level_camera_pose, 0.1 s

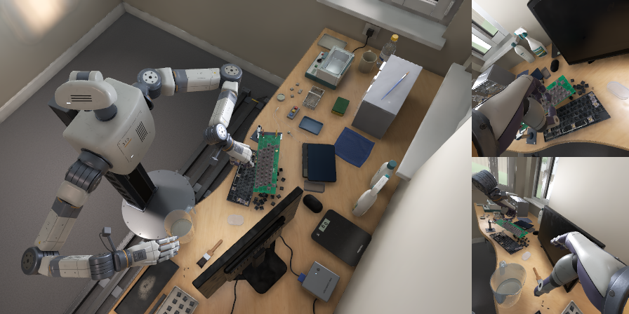R -307 1253 308, 28 85 44, 94 -34 4, 96, tips 15 -12 123, 21 106 124, 4 106 125, -13 107 122, -28 104 102. L -20 1352 653, 0 100 0, -97 0 25, 6, tips 18 -30 107, 18 -59 108, 6 -44 74, -10 -40 66, -21 -39 60. Base. Camera 1568, -3 89 46, 100 3 0
R423813327528585544594466504096t500500500i500500500m500500500r500500500l500500500 L495838413500600500403500525006t500500500i500500500m500500500r500500500l500500500 B500500500

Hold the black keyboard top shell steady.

R431819335531578555589456513096 L493848422500600500402500521000t500497500i500503500m500500501
